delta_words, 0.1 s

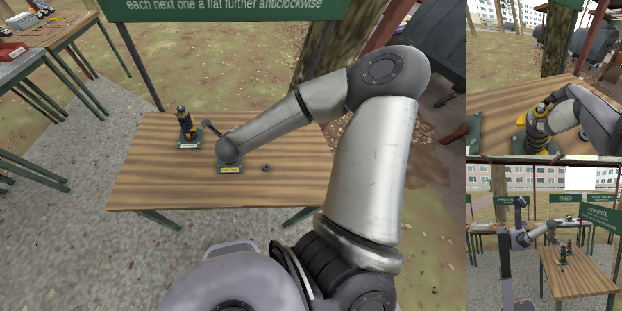R -19 446 389, -42 75 51, 77 0 63, 13, tips 13 21 104, 13 57 106, 5 37 57, -8 35 50. Base. Head -11 57. Camera 628, 0 84 55, 100 0 0

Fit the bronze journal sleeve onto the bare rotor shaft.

R down 2 open 2t500499500i500502500m500500500r500500499 B500500500 E500500
